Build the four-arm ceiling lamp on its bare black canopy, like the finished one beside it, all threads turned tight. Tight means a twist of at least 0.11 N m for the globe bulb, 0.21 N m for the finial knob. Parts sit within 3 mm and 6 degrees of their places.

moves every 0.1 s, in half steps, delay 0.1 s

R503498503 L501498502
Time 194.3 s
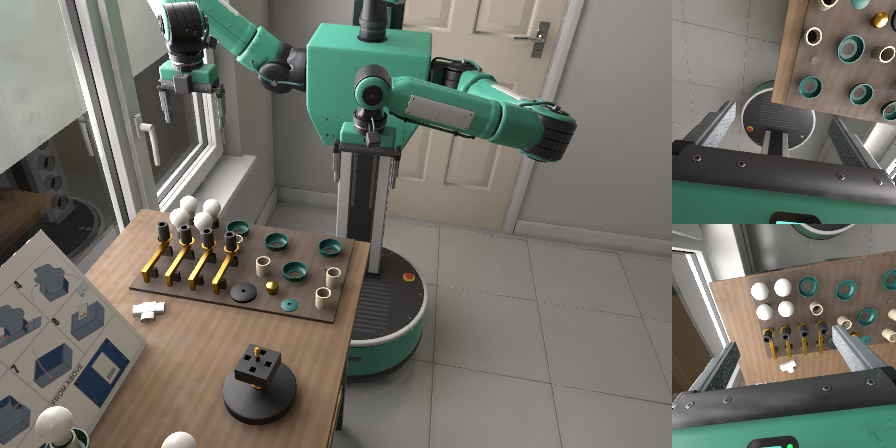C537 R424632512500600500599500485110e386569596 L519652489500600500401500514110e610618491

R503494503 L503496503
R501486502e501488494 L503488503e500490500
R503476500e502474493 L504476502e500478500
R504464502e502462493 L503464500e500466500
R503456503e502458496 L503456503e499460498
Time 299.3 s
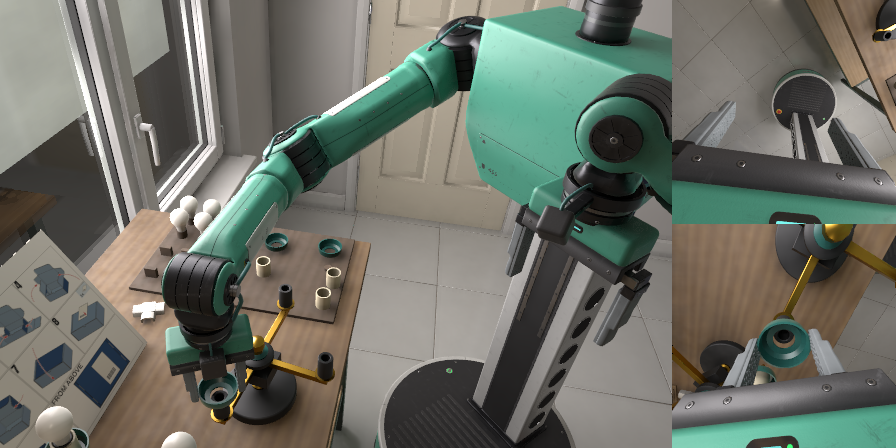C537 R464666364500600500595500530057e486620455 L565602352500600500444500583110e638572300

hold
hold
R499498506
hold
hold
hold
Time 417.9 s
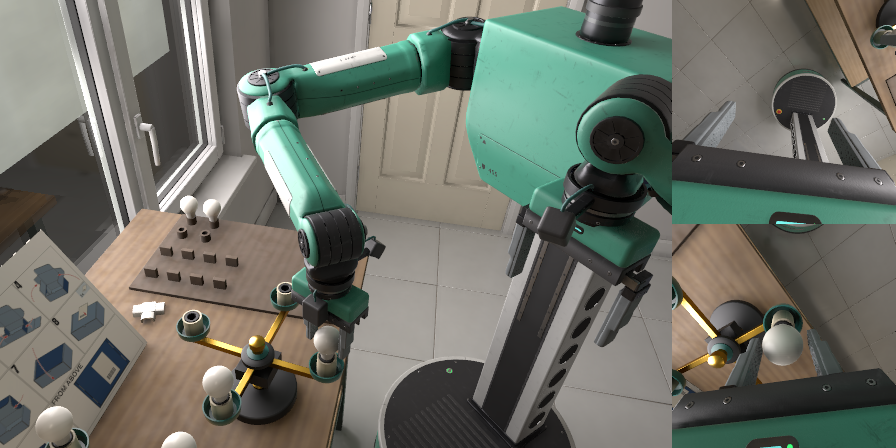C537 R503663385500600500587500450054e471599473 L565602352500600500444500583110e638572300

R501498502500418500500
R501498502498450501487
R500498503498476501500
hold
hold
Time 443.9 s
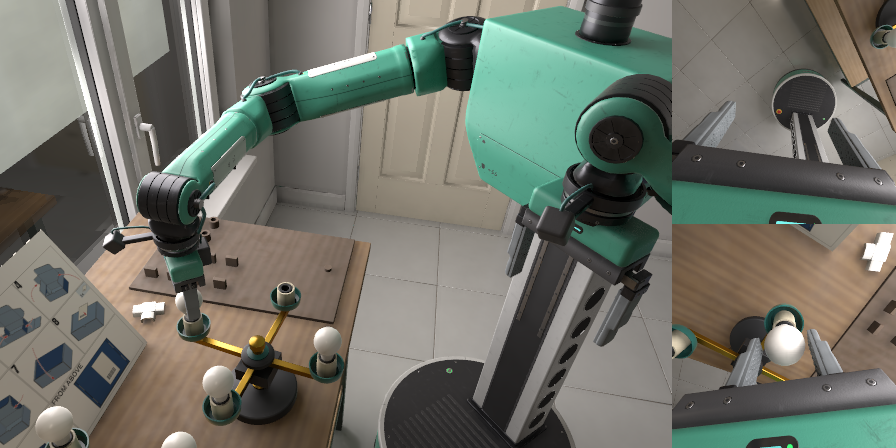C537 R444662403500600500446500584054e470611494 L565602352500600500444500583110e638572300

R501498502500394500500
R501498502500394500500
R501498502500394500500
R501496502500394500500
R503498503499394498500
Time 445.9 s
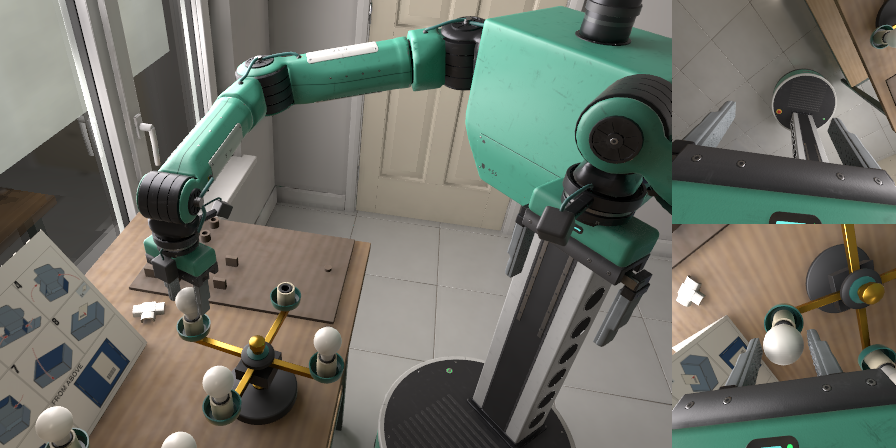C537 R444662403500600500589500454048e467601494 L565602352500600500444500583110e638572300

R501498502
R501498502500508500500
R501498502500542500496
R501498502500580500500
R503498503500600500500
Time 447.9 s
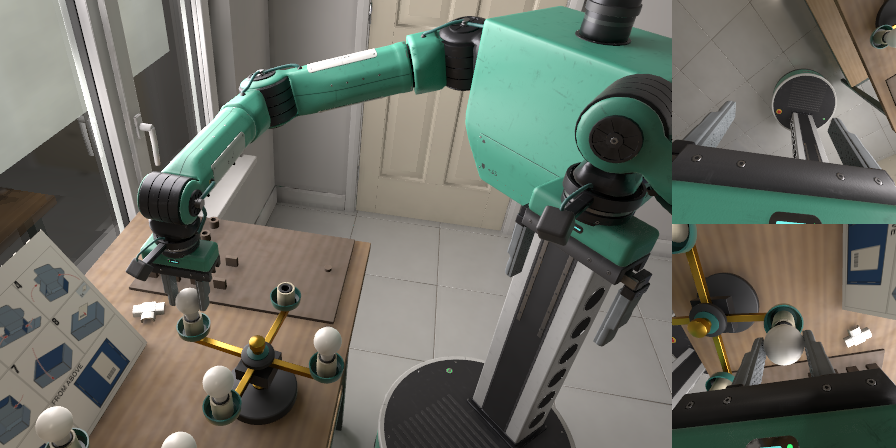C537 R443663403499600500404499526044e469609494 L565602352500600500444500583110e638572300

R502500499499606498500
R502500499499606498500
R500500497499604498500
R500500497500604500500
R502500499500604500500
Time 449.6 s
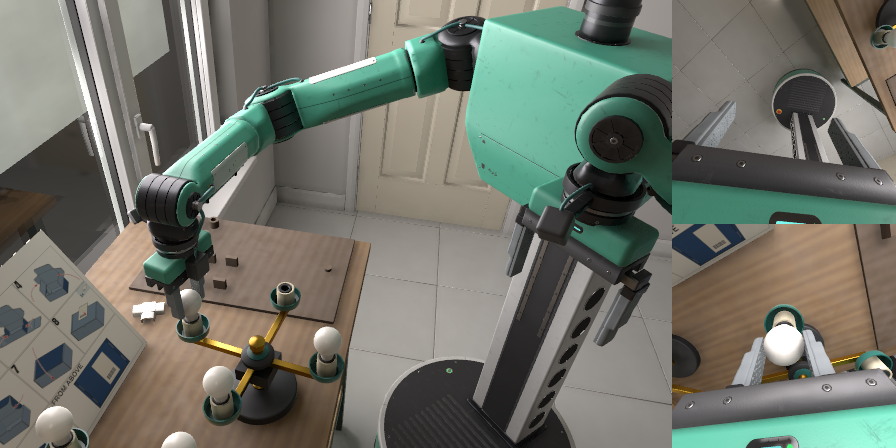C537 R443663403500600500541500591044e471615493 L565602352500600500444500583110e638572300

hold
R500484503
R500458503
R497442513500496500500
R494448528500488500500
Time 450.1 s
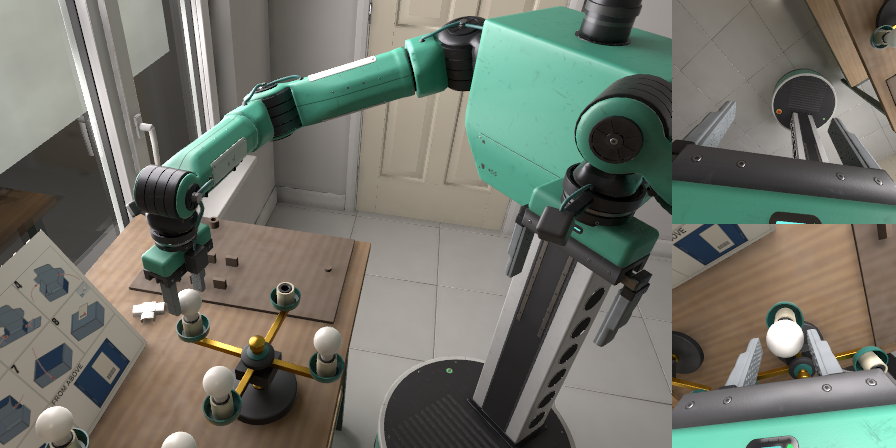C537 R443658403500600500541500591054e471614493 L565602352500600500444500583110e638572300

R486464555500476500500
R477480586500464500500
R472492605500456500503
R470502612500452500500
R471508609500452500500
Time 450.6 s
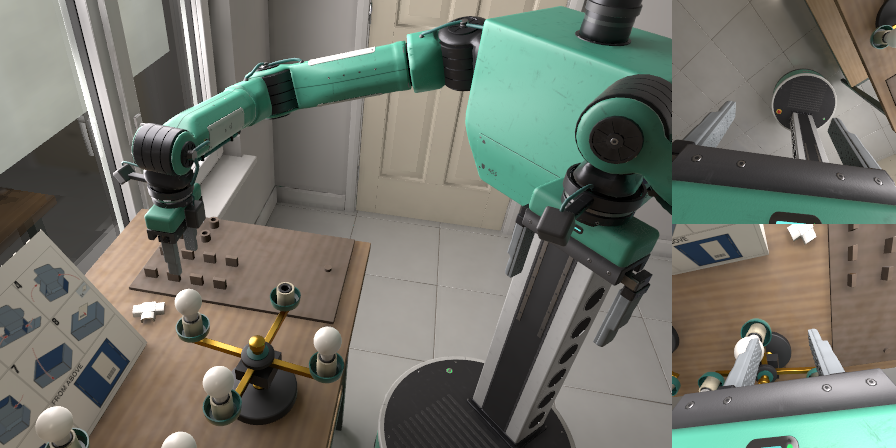C537 R438651422499600500513500599057e469609508 L565602352500600500444500583110e638572300

R472512608502452499500
R472514608502452499500
R472516608500454500500
R472518608500454500500
R471520607500452500500
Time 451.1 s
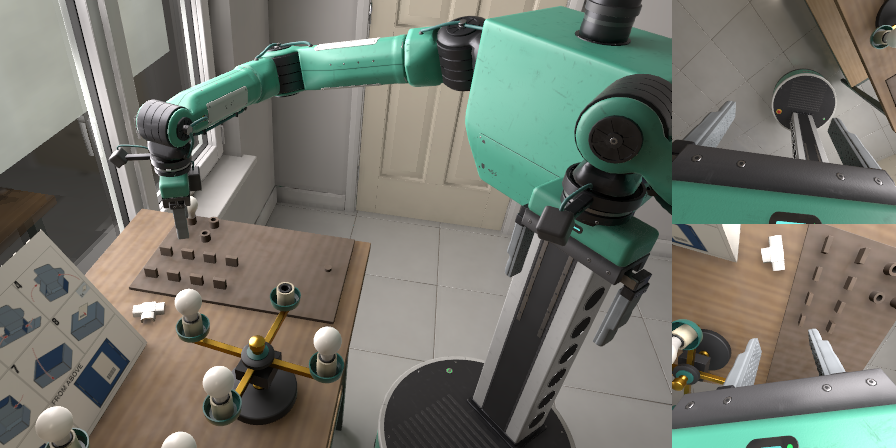C537 R430656450500600500470500595057e473607532 L565602352500600500444500583110e638572300

R471522607500452500500
R472524605500454500500
R472526605501454502500
R472528605501454502500
R474528604500454500500
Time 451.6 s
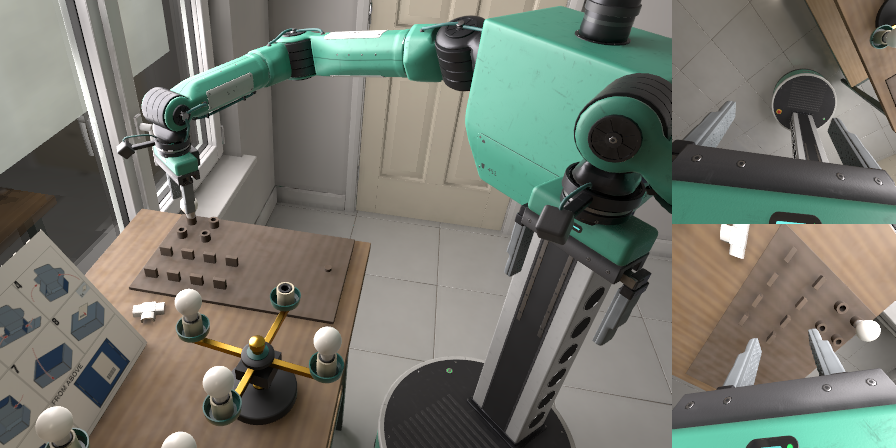C537 R422663478500600500433500574057e480604550 L565602352500600500444500583110e638572300

R474530604500454500500
R473534602501454502500
R473538602501454502500
R476542597500456500500
R477548591500460500500
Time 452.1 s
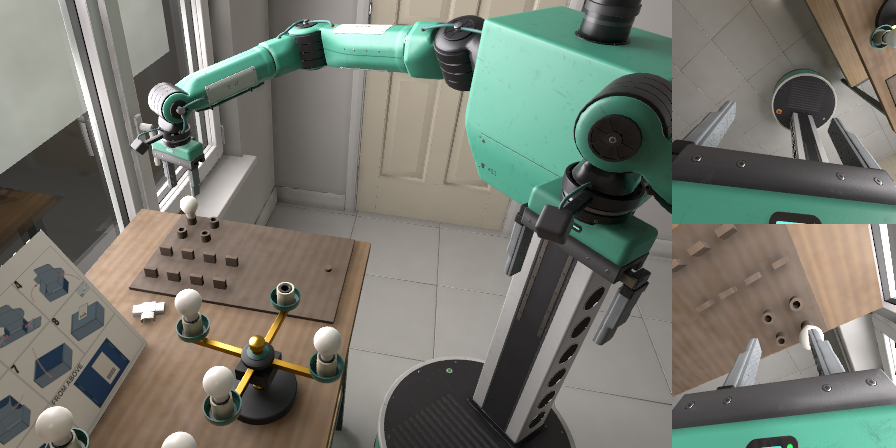C537 R414672505500600500409500541057e486602562 L565602352500600500444500583110e638572300

R481550572501468502500
R490548542501480502500
R498536517
R501516504
hold
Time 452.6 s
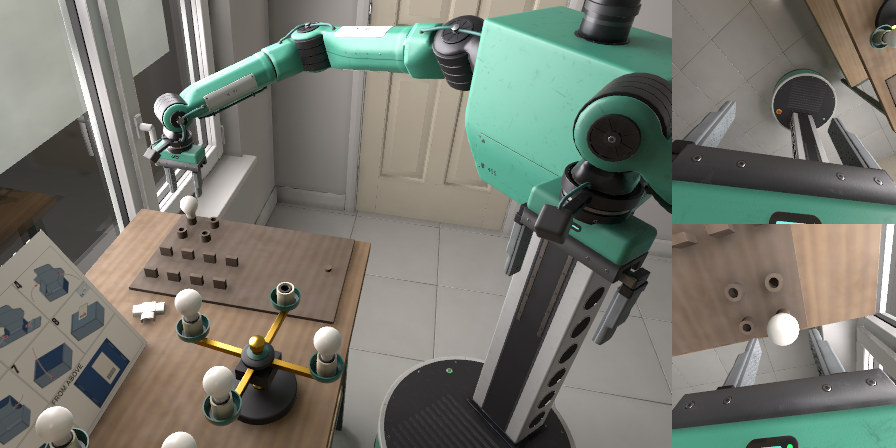C537 R410685518500600500402500522057e488604564 L565602352500600500444500583110e638572300

R504496499
hold
R504506499500498500500
R506524498
R506538498
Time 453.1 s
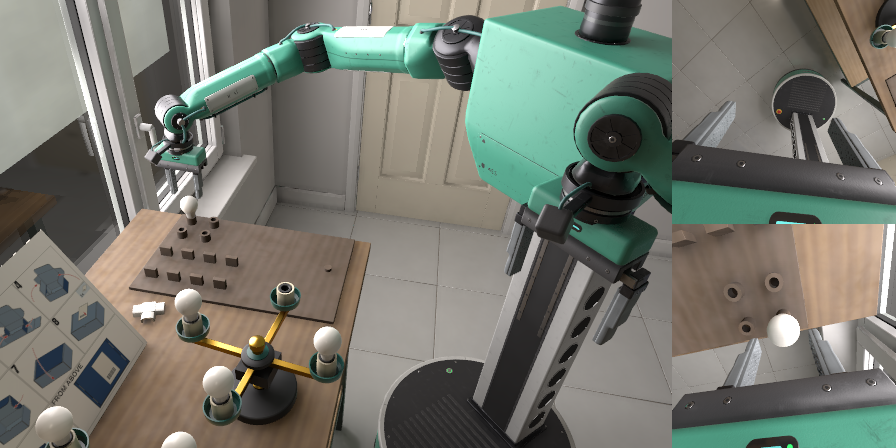C537 R411686518500600500402500521057e489604564 L565602352500600500444500583110e638572300

R504542499
R503534500
R503518500
R503506500
hold
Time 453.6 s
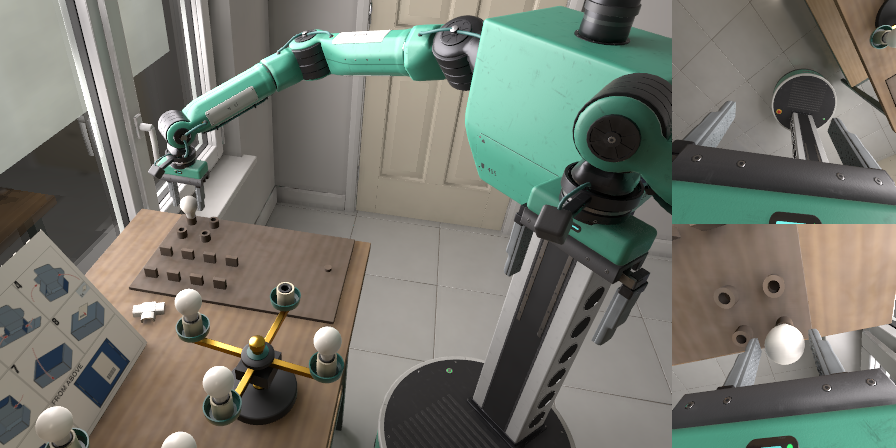C537 R411695517500600500402500521057e488608562 L565602352500600500444500583110e638572300

R503498500500500500484
hold
hold
hold
R502482499500500500496
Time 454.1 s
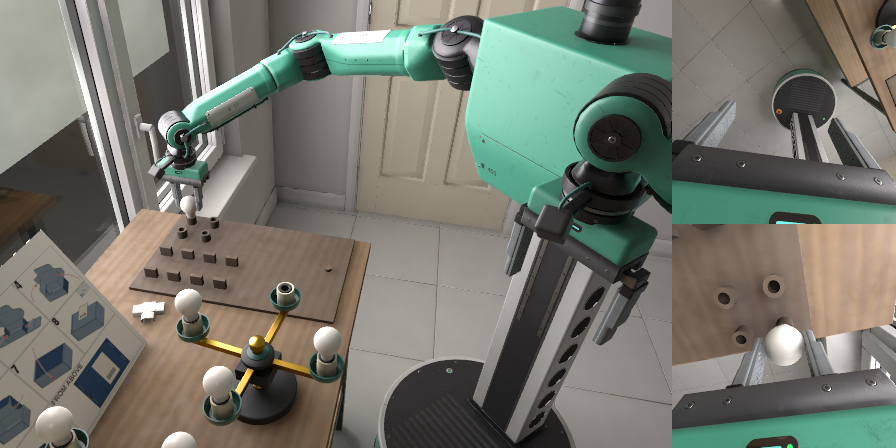C537 R411695518501600500402501521044e488608561 L565602352500600500444500583110e638572300

R502458499
R508440491501494502500
R521434478501480502500
R536436455500462500500
R549440437499442498500
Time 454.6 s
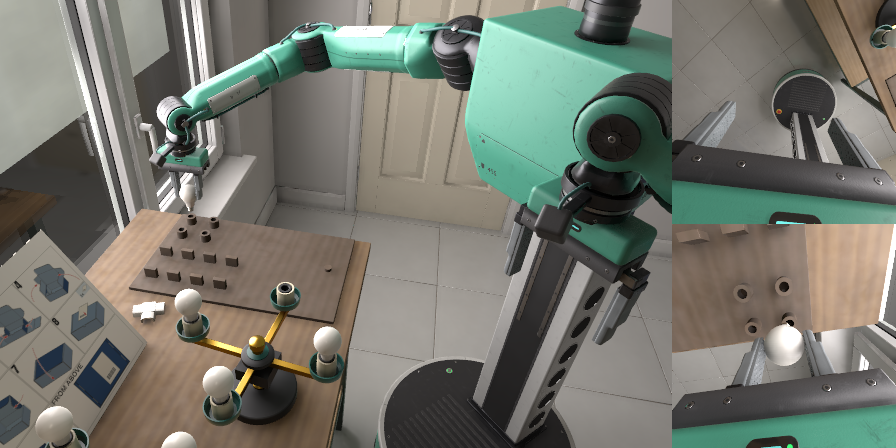C537 R413683514500600501401500511044e489604564 L565602352500600500444500583110e638572300

R559448423499430498500
R564454420500426500500e496488498
R564458417500424500500e490490490
R565462416500424497500
R565464416500422497500
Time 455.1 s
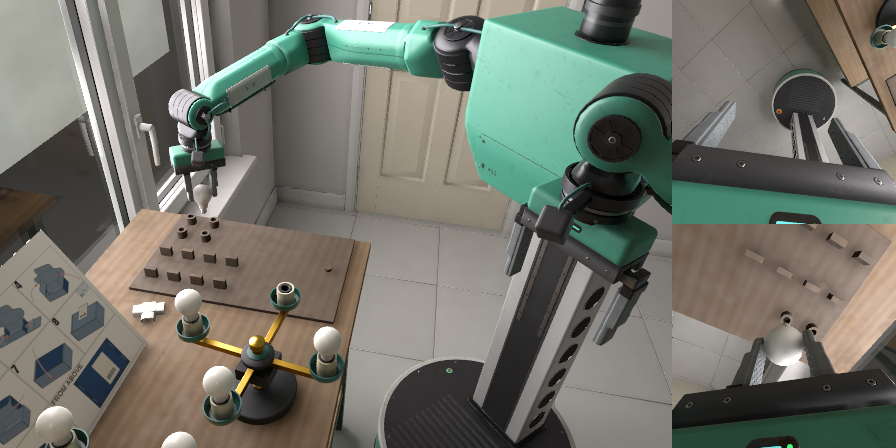C537 R429671494499600500414500449044e489600566 L565602352500600500444500583110e638572300

R567466417499422498500
R568468416500422500500
R567468414500422500500
R567470414500422500500
R567472414499420498500
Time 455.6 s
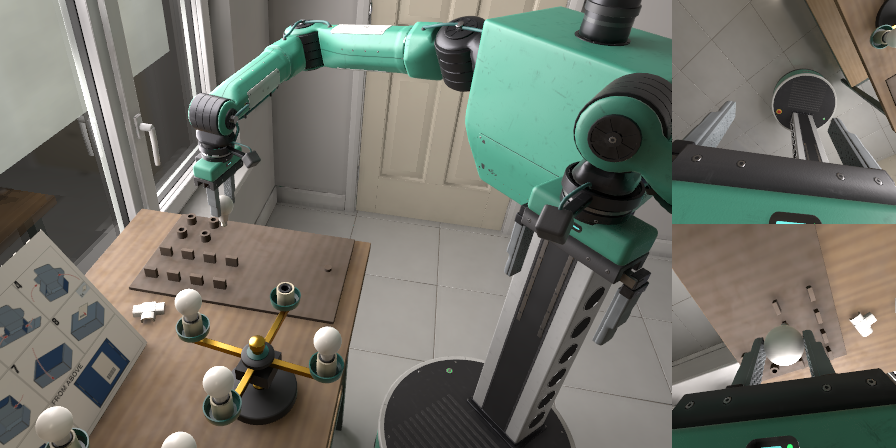C537 R446662472499600500470500405044e484601559 L565602352500600500444500583110e638572300

R567474414500420497500
R567474414502420499500
R568476413500420500500e467506431
R570478415500420500500
R567480414499420498500
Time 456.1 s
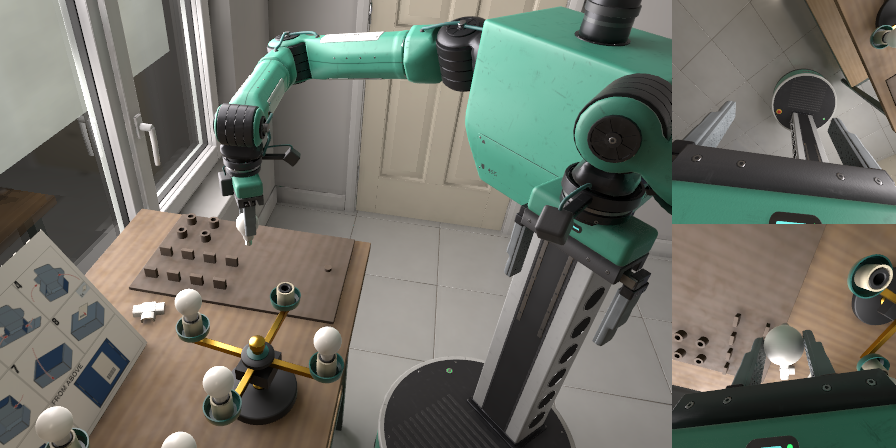C537 R463656449499600501542501409044e477604544 L565602352500600500444500583110e638572300

R568482413499420498500
R567488417500422500500
R565494421498426501500
R550506438497440500500
R531518462499462498500
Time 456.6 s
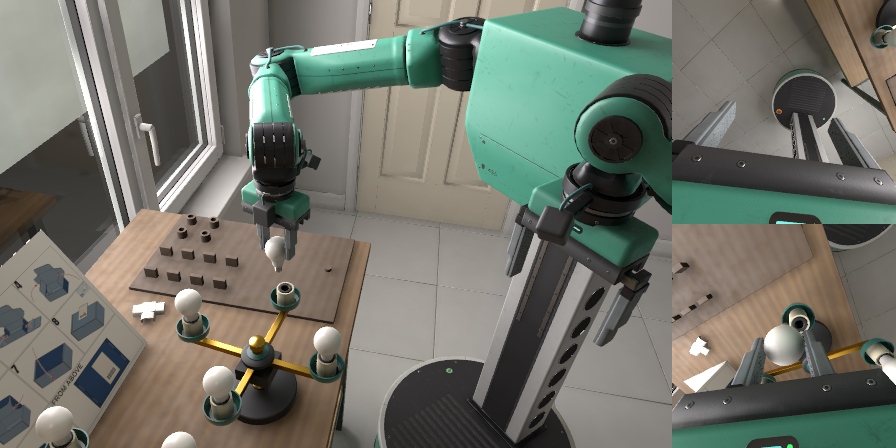C537 R480653427499600500591501458044e470606522 L565602352500600500444500583110e638572300

R516520485500482500500
R506510498
hold
hold
hold
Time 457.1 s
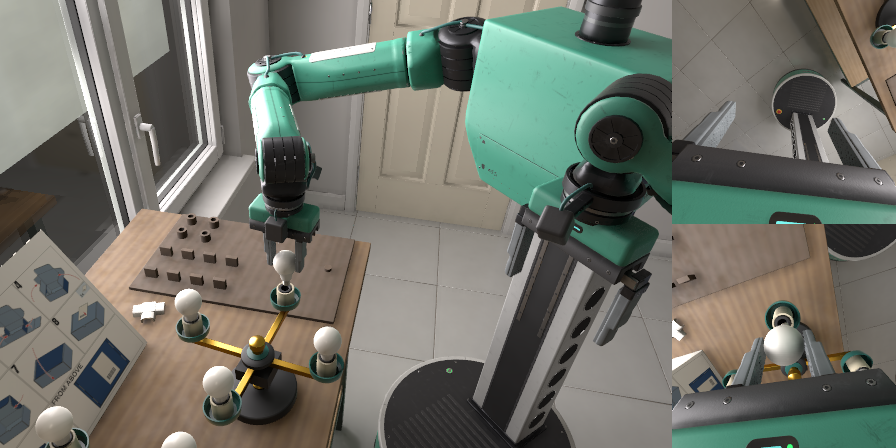C537 R482656424499600500595501470044e470608516 L565602352500600500444500583110e638572300

hold
hold
R501500504
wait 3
R498502501
R497508503
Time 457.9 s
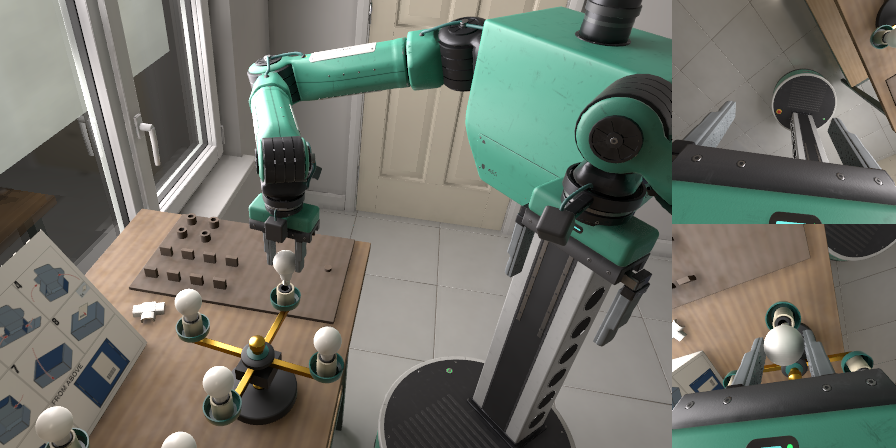C537 R482657424499600500595501470044e470608517 L565602352500600500444500583110e638572300

R497512503
R500514503
R503516500
R506518498
hold
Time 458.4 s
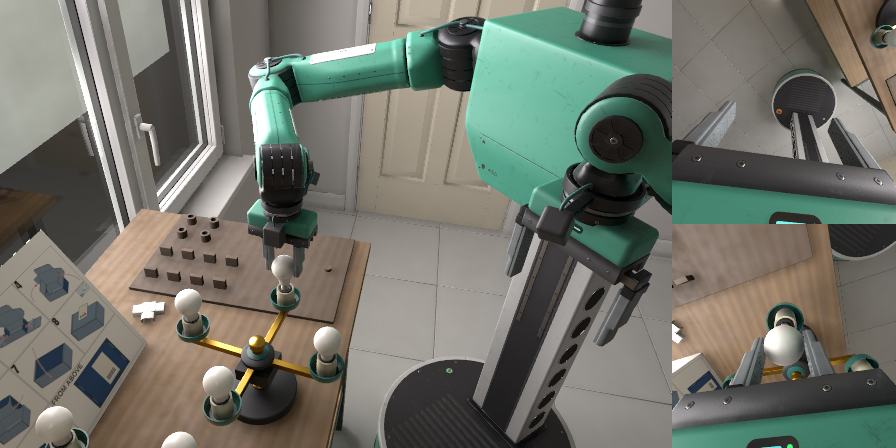C537 R482660424499600500595501470044e470610517 L565602352500600500444500583110e638572300

R503502500500500500505
hold
hold
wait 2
R503500500499544498500
R503500500499588498500
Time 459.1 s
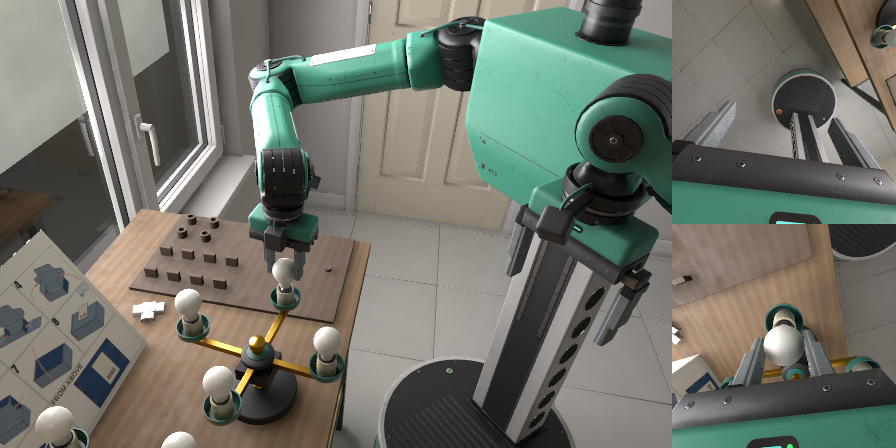C537 R482661424499600501594501467044e470610517 L565602352500600500444500583110e638572300

R503500500500608500500
R503500500500610500500
R503500500499610498500
R501500502500610500500
R501500502500610500500
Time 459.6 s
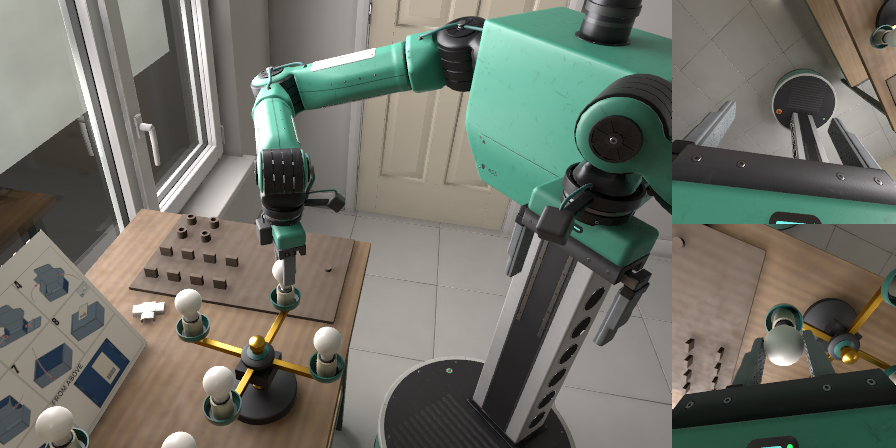C537 R482661424500600501526501403044e471614516 L565602352500600500444500583110e638572300

R501500502500610500500
R501500502500610500500
R501500502500610500500
R501500502500608500500
R501500502500608500500
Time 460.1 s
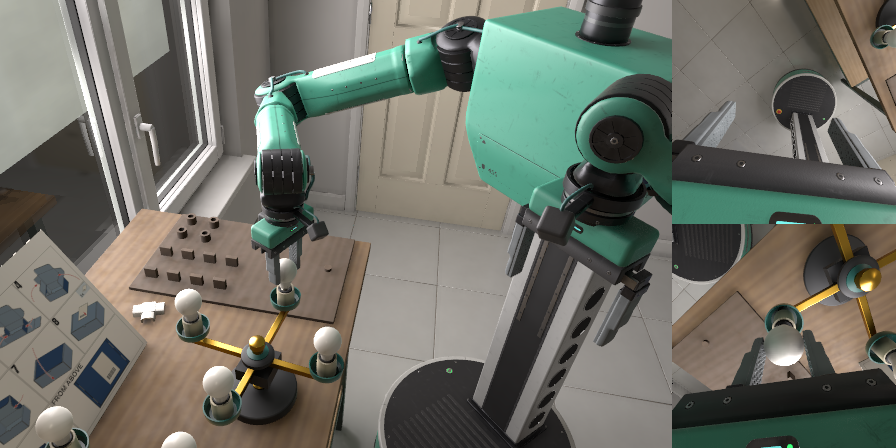C537 R482661424500600500433500426044e473619516 L565602352500600500444500583110e638572300

R501500502502610499500
R501500502500610497500
R503500503500608500500
R504500502500608500500e500498500
R501500502500610500500
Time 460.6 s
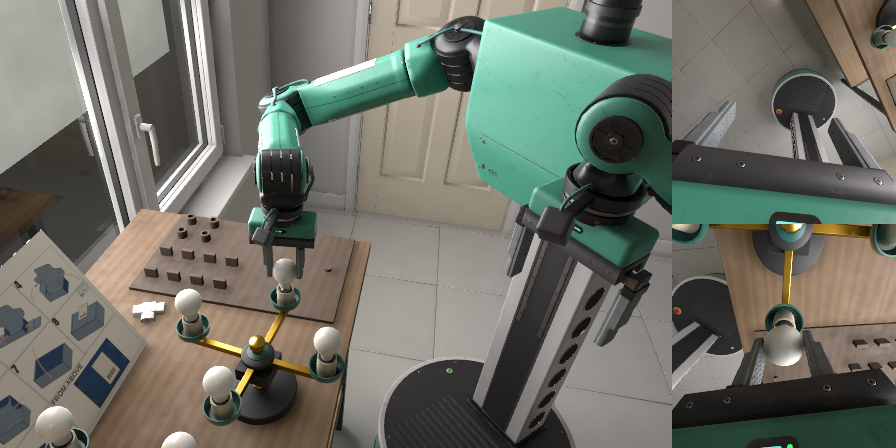C537 R482662424500600500401500516044e475625516 L565602352500600500444500583110e638572300

R501500502500610500500
R501500502502610499500e499500498
R503500500502608499500
R503500500500608500500e503508497
R503500500500610500500e498496501
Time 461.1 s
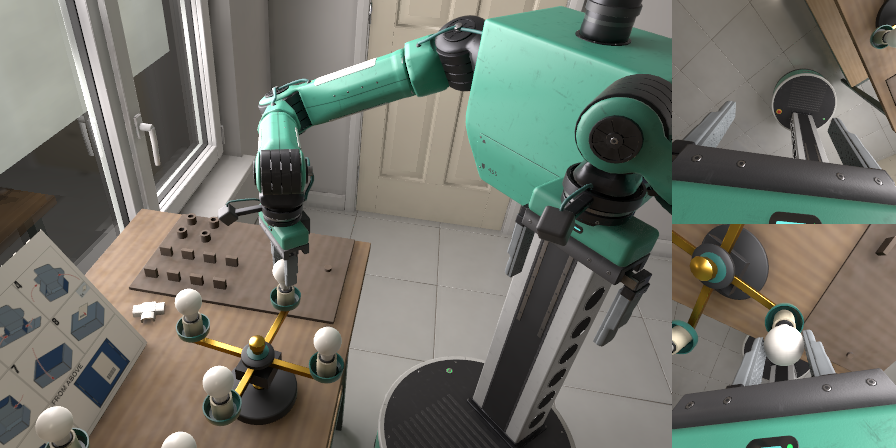C537 R482662424500600500460500591044e475625516 L565602352500600500444500583110e638572300

R501500502500610500500
R501500502500608500500e503508497
R503500500500608500500e497496497
R503500500500610500500
R501500502500610500500e503508495
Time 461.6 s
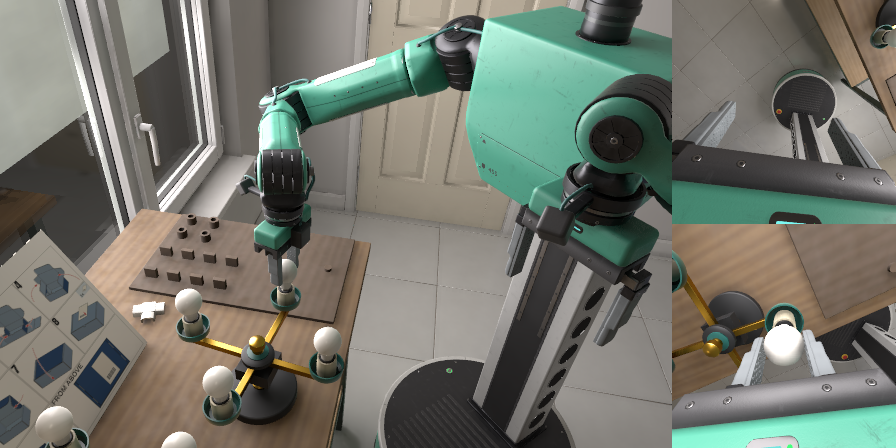C537 R482662424499600500555501584044e475625516 L565602352500600500444500583110e638572300

R501500502500604500500
R501500502502578499500
R503500500500548500500
R503500500499522498500
hold
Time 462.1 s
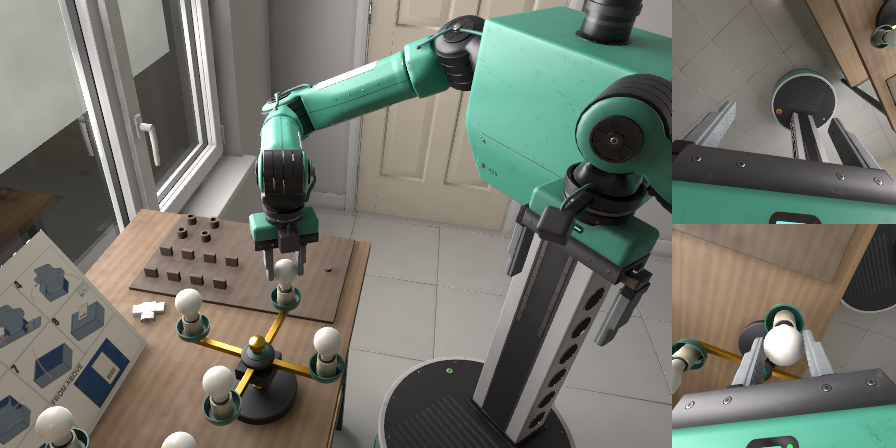C537 R482662424499600500596501529044e477628515 L565602352500600500444500583110e638572300

hold
R501500502500500500510
hold
hold
R501498502
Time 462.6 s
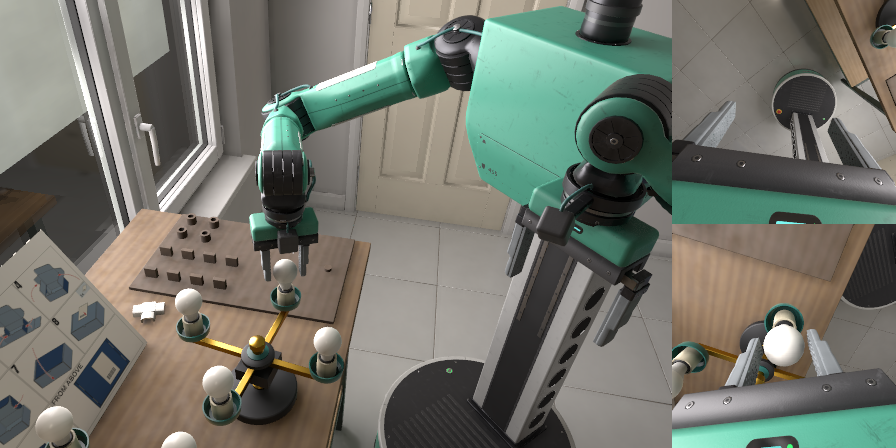C537 R482662424499600500596501527054e477628515 L565602352500600500444500583110e638572300

R501498502500492500500
R501498502500456500500
R501498502500416500500
R501498502500396500500
R501498502500392500500
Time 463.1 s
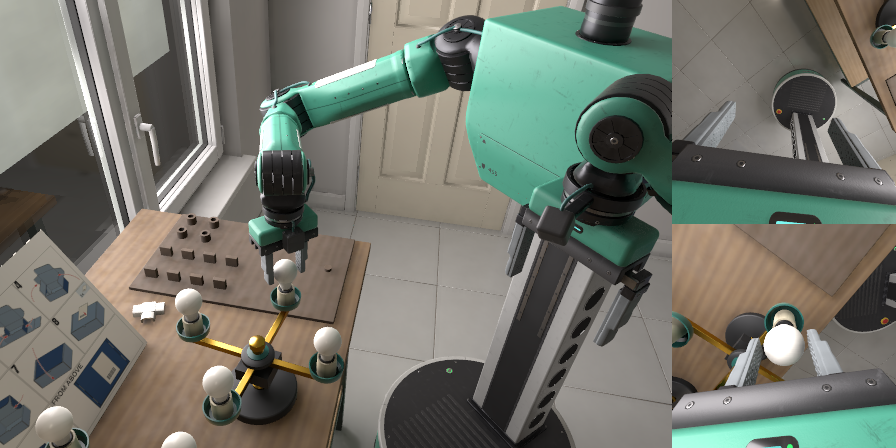C537 R482662424500600500577500563054e476626516 L565602352500600500444500583110e638572300

R501496502498392501500
R503496503497392500500
R501496502499394498500
R501500502500394500500
R501498502498392501500
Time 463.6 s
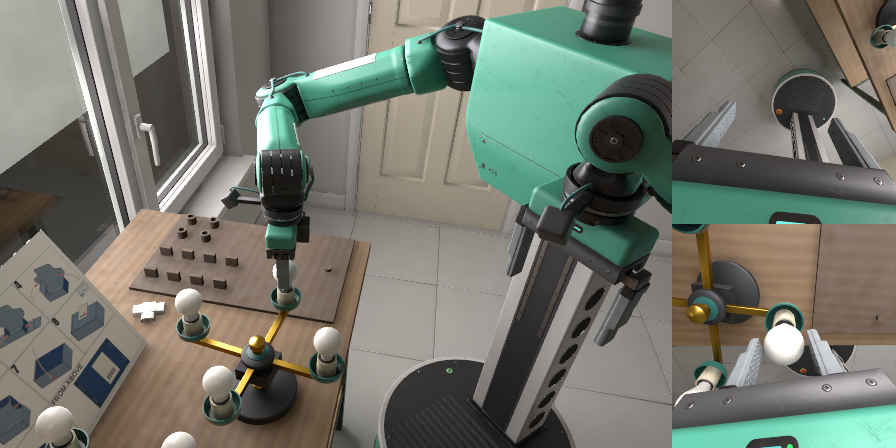C537 R482662424501600500491500600054e473620517 L565602352500600500444500583110e638572300

R501498502498392501500
R501498502498392501500
R503500503500392500500
R503498503500392500500
R500498503498394501500
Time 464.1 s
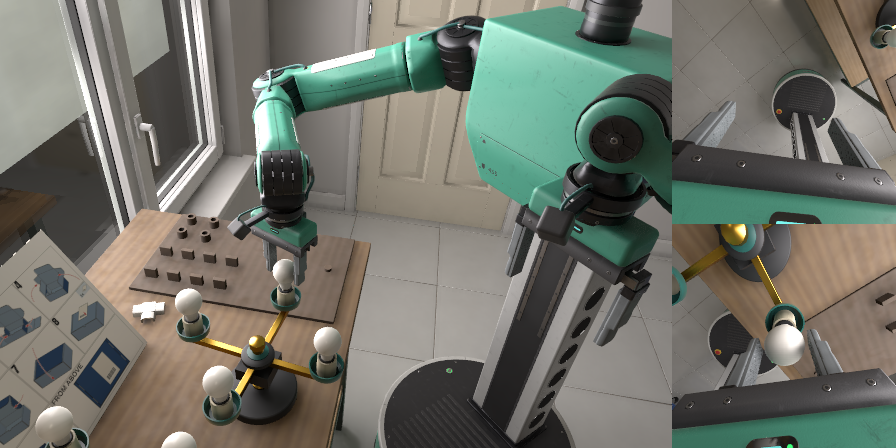C537 R482662424500600500412500547054e472616517 L565602352500600500444500583110e638572300

R500498503498394501500
R501498502499392498500e493478498
R503498500500392500500
R501498502500392500500
R501498502500392500500
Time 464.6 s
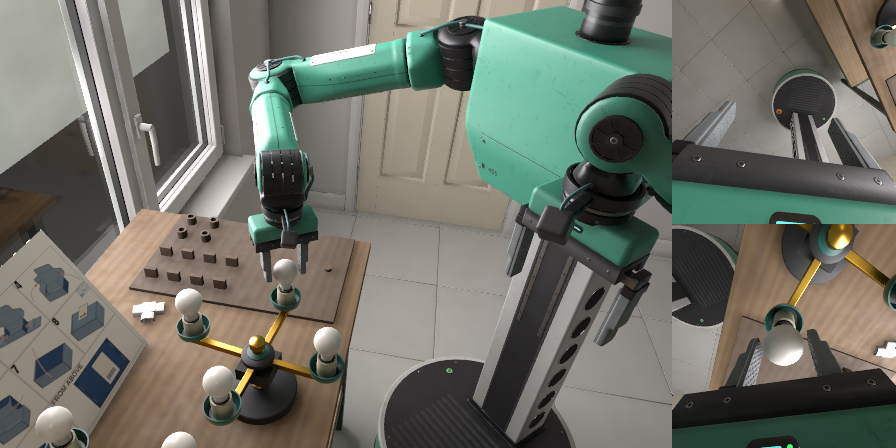C537 R482662424500600501412500453054e470610517 L565602352500600500444500583110e638572300

R501498502497392500500
R501498502497392500500
R501498502500392500500
R501498502500394500500
R501498502498394501500
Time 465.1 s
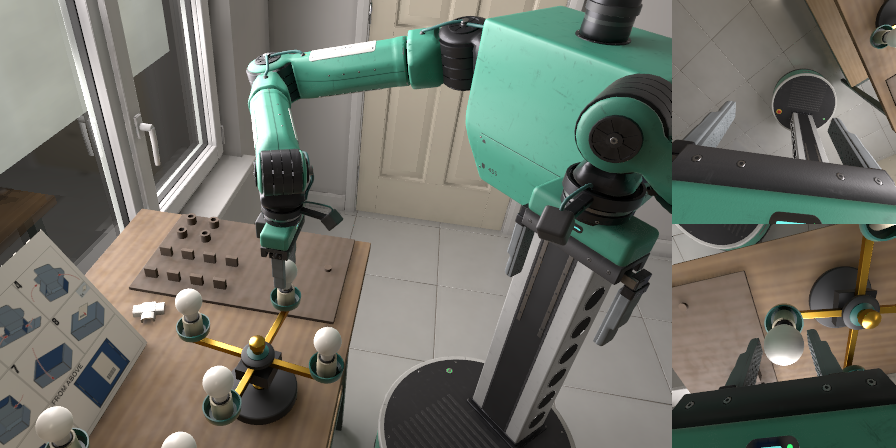C537 R482662424500600501491501400054e469607517 L565602352500600500444500583110e638572300

R501498502498392501500
R501498502500396500500
R501498502500422500500
R501500502500454500487
R503500503500478500500
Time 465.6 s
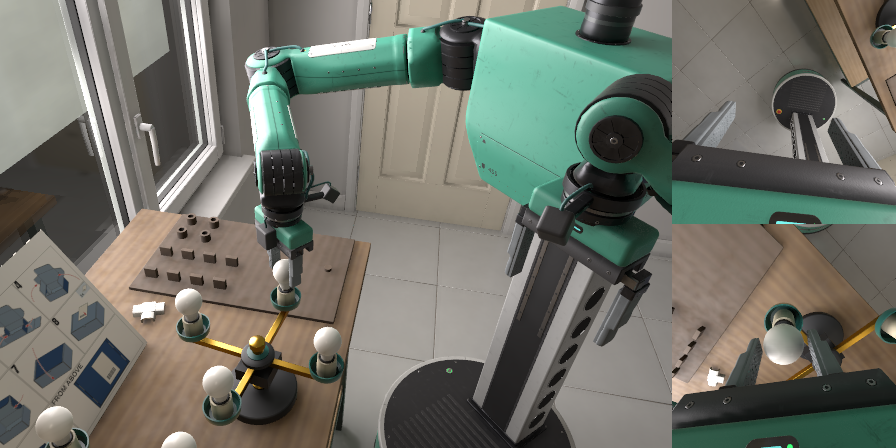C537 R482662424500600500568500426054e469604516 L565602352500600500444500583110e638572300

hold
hold
R501498502500508500500
R501498502500544500496
R501498502500584500500e500504497
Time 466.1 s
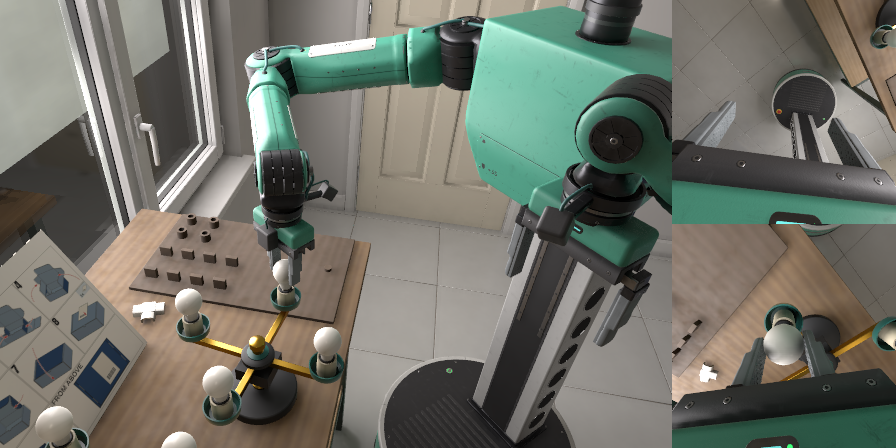C537 R482662424500600501568501427044e469604516 L565602352500600500444500583110e638572300

R503498503500604500500
R503498503500608500500
R501498502500608500500
R501498502502608499500
R503498500502608499500
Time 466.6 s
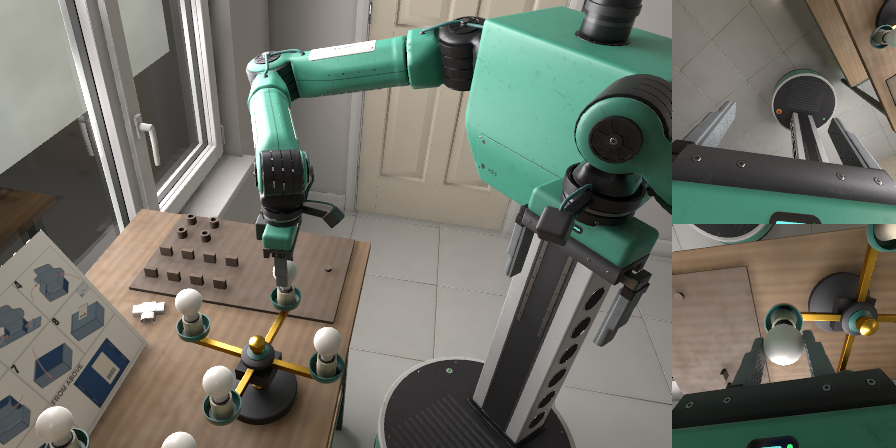C537 R482662424500600500481500402044e469606517 L565602352500600500444500583110e638572300

R503498500502608499500
R503500500502606499500
R501500502502606499500
R501500502500608500500
R501500502500608500500
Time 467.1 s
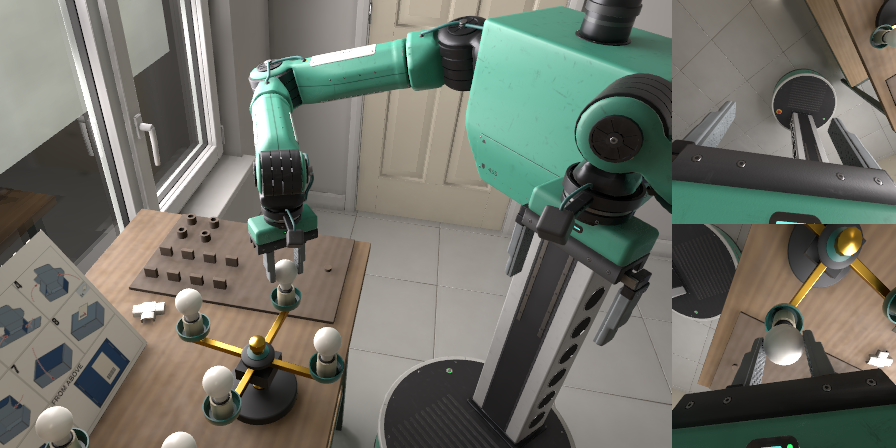C537 R482662424500600500408501461044e470611517 L565602352500600500444500583110e638572300

R501498502502608499500e503512497
R500500500502608499500
R500500500500608500500
R500500500500608500500
R500500500500608500500
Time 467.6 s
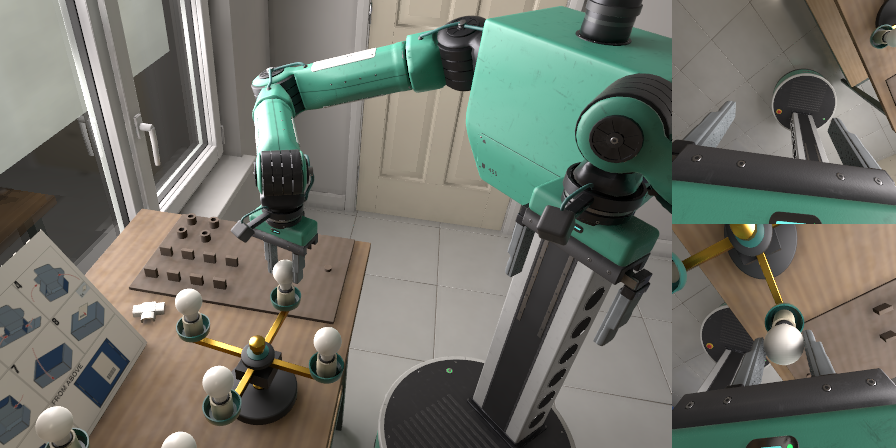C537 R482662424500600500417500555044e471615517 L565602352500600500444500583110e638572300

R500500500500608500500
R500500500500608500500
R500500500500608500500
R500500500500608500500
R501500502500608500500
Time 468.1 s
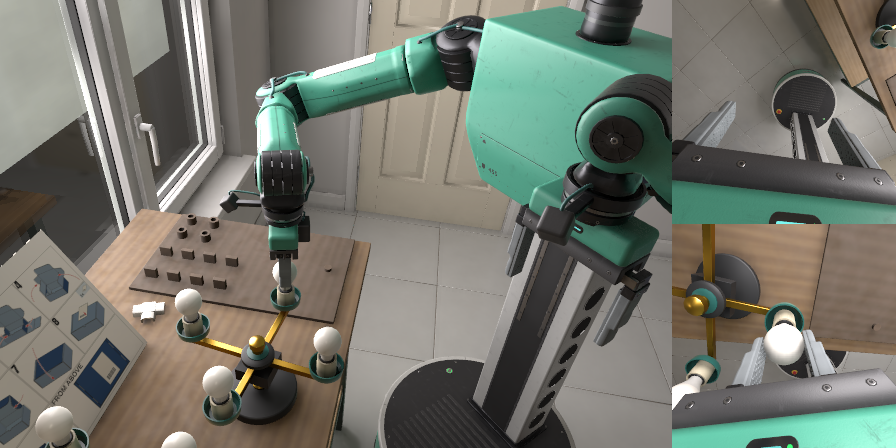C537 R482662424500600499500501600044e473620517 L565602352500600500444500583110e638572300

R501500502500608500500e506516495
R501500502502608499500
R501500502502608499500
R501500502502602499500
R501500502502576499500
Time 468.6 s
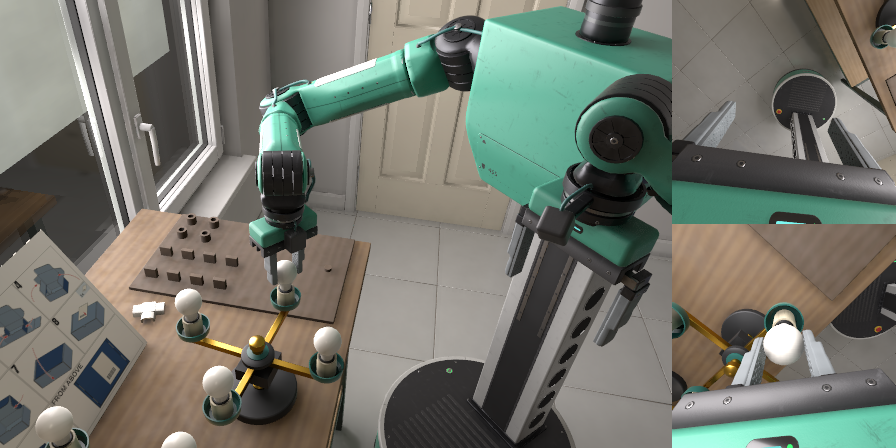C537 R482662424500600499583501556044e475625516 L565602352500600500444500583110e638572300

R501500502502546499500
R501500502500522500500
hold
hold
R501498502500500500510
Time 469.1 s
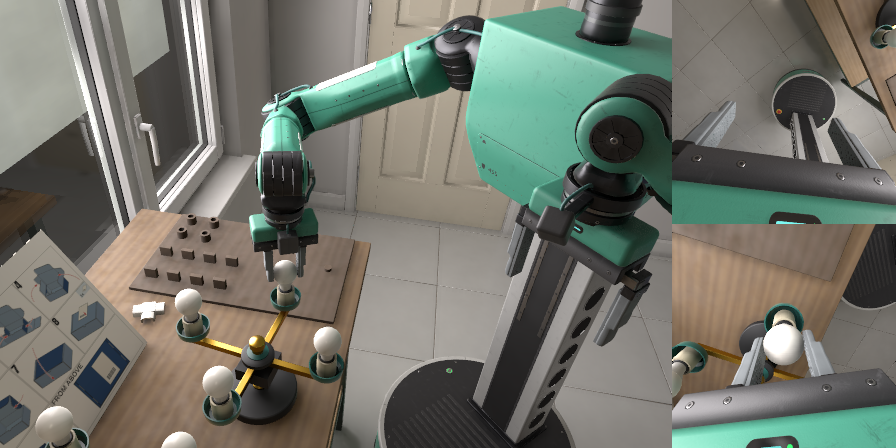C537 R482663424499600500596501528044e477628515 L565602352500600500444500583110e638572300

hold
hold
hold
R503498503500492500500
R503498503500456500500
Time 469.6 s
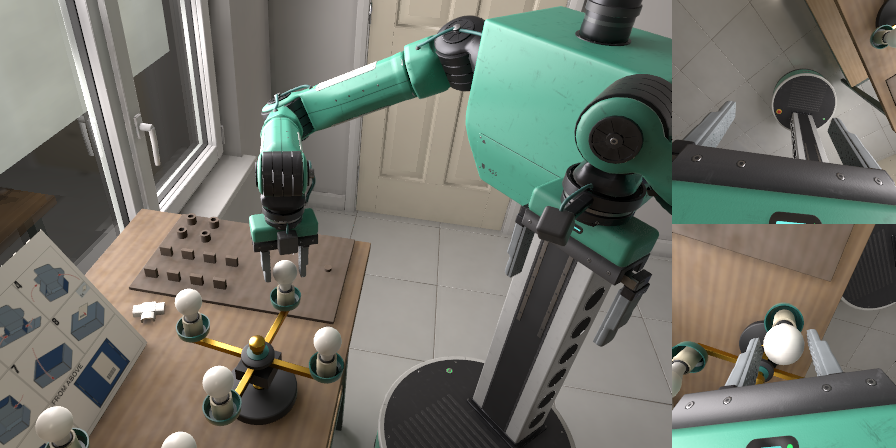C537 R482663424499600500596501528054e477628515 L565602352500600500444500583110e638572300

R501498502500418500500
R501498502499398498500
R501500502499392498500
R501498502498392501500
R500498503498392501500
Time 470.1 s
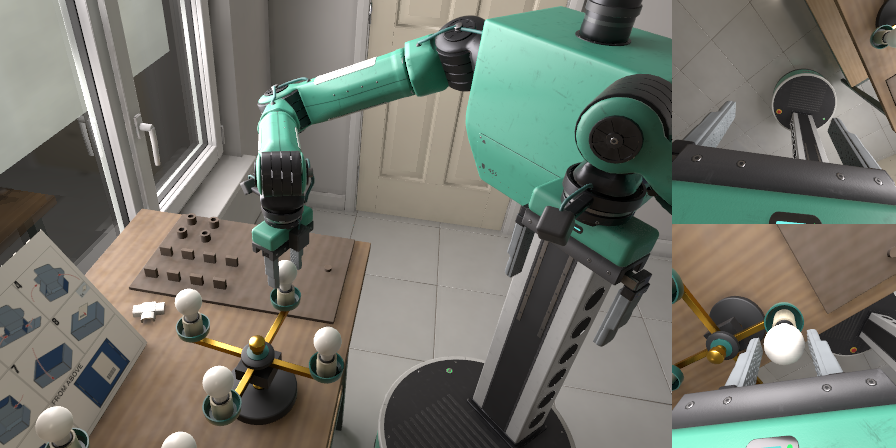C537 R482663424500600500547500588054e475624516 L565602352500600500444500583110e638572300

R500498503498392501500
R503500503500392500500
R503498500500392500500
R501498502497392500500
R501498502497394500500
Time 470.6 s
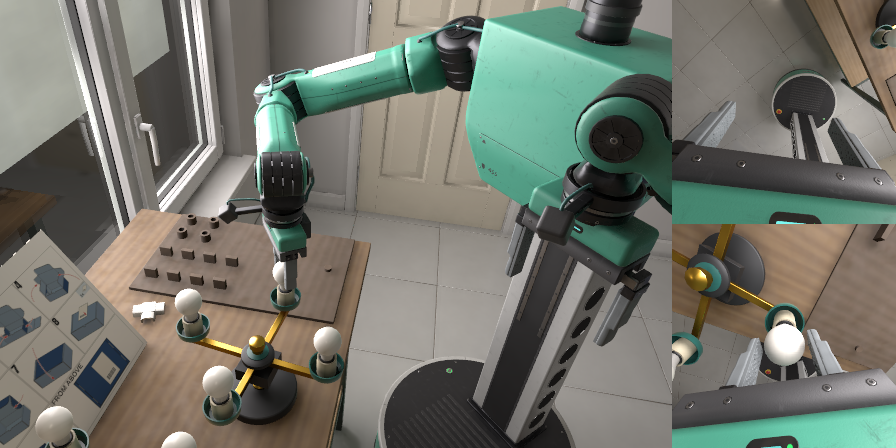C537 R482663424500600500453500588054e473619516 L565602352500600500444500583110e638572300

R501498502500394500500
R501498502500392500500
R501498502498392501500e492474499
R503498503498392501500
R501496502498392501500
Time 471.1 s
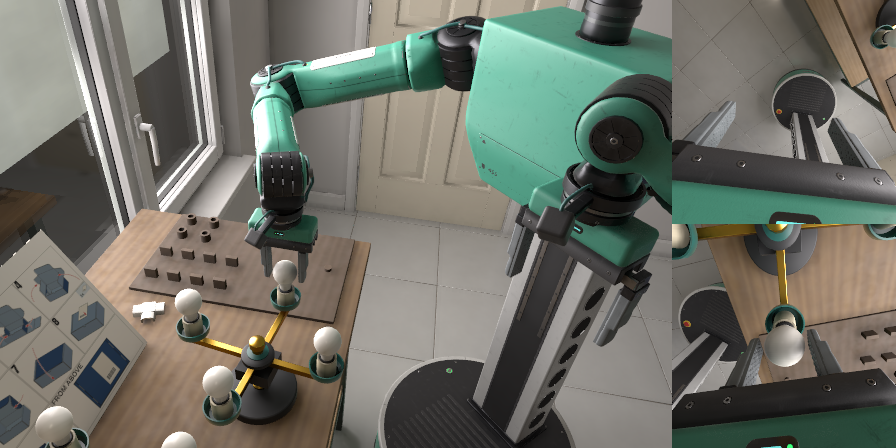C537 R482663424500600500400500510054e471613517 L565602352500600500444500583110e638572300

R501498502500392500500
R501500502500394500500
R501498502499394498500
R500498503499392498500
R500498503498392501500
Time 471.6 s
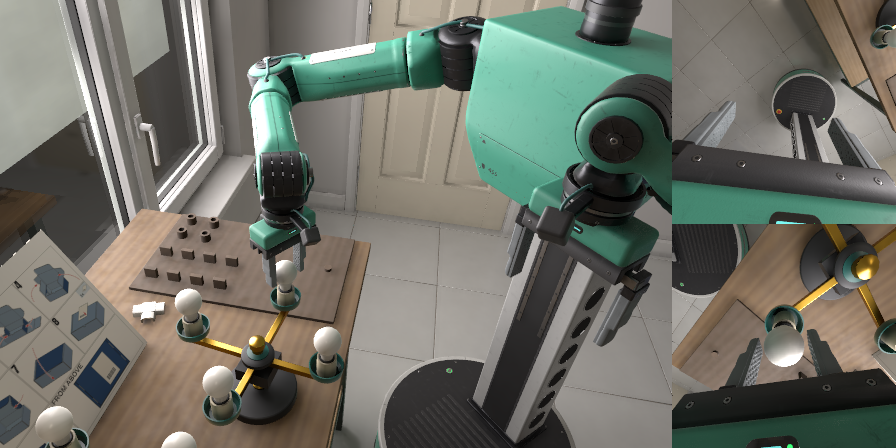C537 R482662424500600500436501423054e470609517 L565602352500600500444500583110e638572300

R501498502498392501500
R503498500500392500500
R501498502500392500500
R501500502498392501500
R501498502498398501500
